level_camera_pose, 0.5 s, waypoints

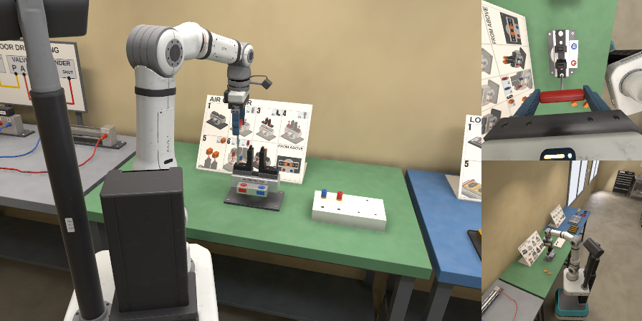R 1 417 1126, 1 100 1, -18 1 -98, 84. Base. Camera 678, 1 43 90, 100 -2 0
R500604531501600501482501402084 B500500500

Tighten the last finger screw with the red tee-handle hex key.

R505598514500600499560499420074
